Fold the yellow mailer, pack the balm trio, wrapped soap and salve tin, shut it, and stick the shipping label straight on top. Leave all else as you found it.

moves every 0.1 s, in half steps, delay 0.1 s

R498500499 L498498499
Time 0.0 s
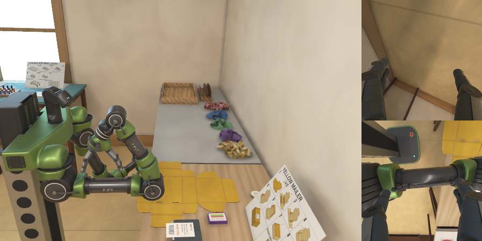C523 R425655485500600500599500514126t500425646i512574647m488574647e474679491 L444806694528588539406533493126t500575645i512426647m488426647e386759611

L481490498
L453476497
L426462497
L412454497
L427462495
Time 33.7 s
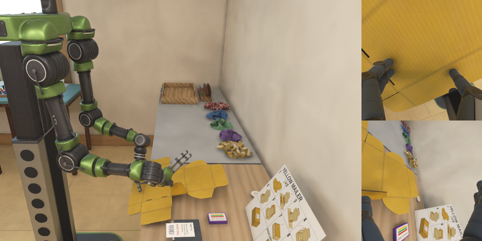C523 R506678518564513576536408486126t500397627i512602629m488602629e393650496 L461727563531595500445518418113t500566645i512436646m488436647e376651610

R479550383
R480556386
R479558388 L501506503
R481558388 Lt500495501
R484568405498504499500
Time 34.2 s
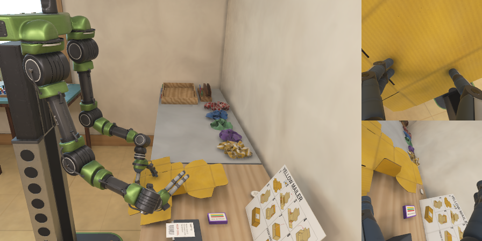C523 R501688493560511579538409483126t500397627i512602629m488602629e401648487 L461727563531595501445518418112t500565646i512436646m488436647e376651610

R490582437499508493500
R495576482500510491500
R496546527499508493500
R493500550497502501500
R487456558496494507500 Lm500501500
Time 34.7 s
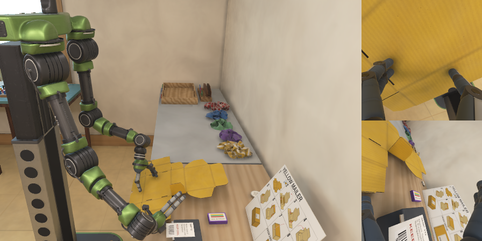C523 R500703482564507577533408481126t500397627i512602629m488602629e406645480 L461727563530595501445518418112t500565646i512436646m488435646e376651610

R478426554497490510500
R469412550
R456418550t500501500 Lm500502501
R438432550
R424448552
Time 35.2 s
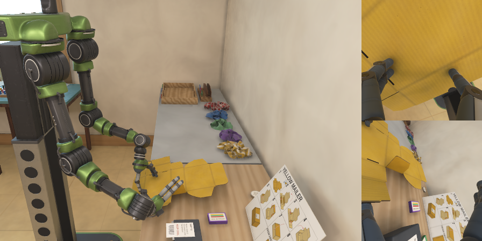C523 R495690492561512579538409485126t500397627i512602629m488602629e396649489 L461727563531595501445518418112t500565646i512436646m488435646e376651610

R416456555
R415464556
R415472561 Lm500503501
R418478564t500496497
R417482566
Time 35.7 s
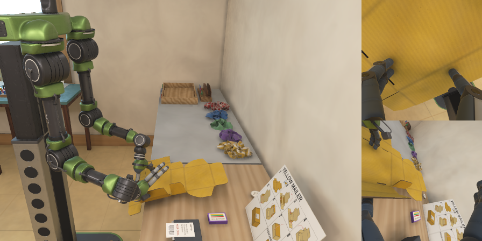C523 R478681503561512579538409485126t500400629i512602629m488602629e377651500 L461727563531595501445519418112t500565646i512436646m488435646e376651610

R431486555502500501500t500496497
R456492536
Rt500500499
Rt500501500 Lm500503501
hold
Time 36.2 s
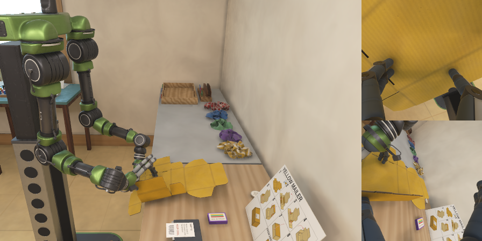C523 R466679513561512579539409484126t500395625i512602629m488602629e364650508 L461727563531595501445519418112t500565645i512436646m488436647e376651610

Rt500499499 Lt500496501
R496502498
R468520484t500497497
R442540469 Lm500503501
R435562460501502507500
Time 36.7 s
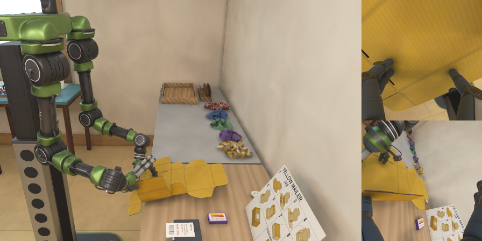C523 R465679512560512579539409484126t500398627i512602629m488602629e364650508 L461727563531595501445518418112t500565645i512436646m488436647e376651610

R453576459500504513500
R487590463498506526500t500498498
R518602467497508534500
R537608469498510541500t500498499 Lm500503500
R544612474497508538500
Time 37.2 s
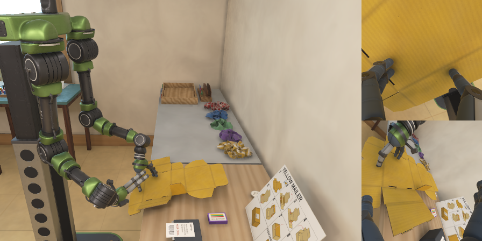C523 R458696504561519577548414482126t500399628i512602629m488602629e366650509 L461727563531595501445518418112t500565645i512436646m488436647e376651610

R542620487497506525500t500499499
R538618505498504508500 Lm500504501
R519580529498502499500
R501524547
R486472551492502498500
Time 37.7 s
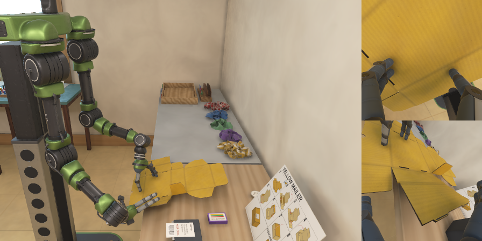C523 R466720503560528575560423480126t500397627i512602629m488602629e378651500 L461727563531595501445518418112t500565645i512436646m488436646e376651610

R476444549487504498500
R472434553480504499500
R475436561474506498500
R478446572470508499500
R482456578468508498500 Lt500496502
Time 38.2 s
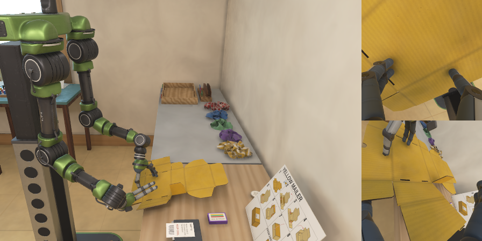C523 R462711513562536570560421488126t500398627i512602629m488602629e364650507 L461727563531595501445518418112t500565645i512436646m488436646e376651610

R485468582468508498500t500499499
R490480584472508498500
R496496585481506498500
R502514583 Lt500495501
R511536574t500498499 Lm500504502
